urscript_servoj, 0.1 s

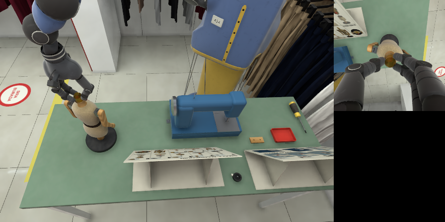R joints 134 20 -144 81 -62 45 -156, 898 -268 356, 0 -1 -100, 47 -88 1, 18, tips 0 -21 176, 15 19 177, -15 20 177. Torso joints 628. Base. Camera 1094 238 904, -49 -30 -82, -55 83 3
servoj([2.3453, 0.3560, -2.5219, 1.4124, -1.0806, 0.7884, -2.7240])
rq_move(225)
set_thumb([0.000, -0.021, 0.176])
set_index([0.015, 0.019, 0.177])
set_middle([-0.015, 0.020, 0.177])
set_torso([0.628])
set_base([0.000, 0.000, 0.0000])

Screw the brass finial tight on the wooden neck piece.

servoj([2.3262, 0.3709, -2.4779, 1.3986, -1.1380, 0.7644, -2.5108])
rq_move(252)
set_thumb([0.000, 0.003, 0.164])
set_index([0.015, 0.000, 0.169])
set_middle([-0.015, 0.002, 0.170])
set_base([0.000, 0.000, -0.0001])
